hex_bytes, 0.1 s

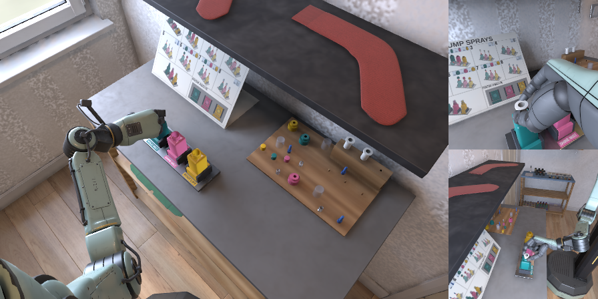R -229 751 625, 11 68 72, 98 -21 5, 8, tips 20 37 148, 21 75 149, 8 54 76, -13 51 67. Base. Camera 888, -1 83 55, 100 1 0

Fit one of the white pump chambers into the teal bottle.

7F780380A800800800FFF8017DA80D7F483C817800800800800800800800800800
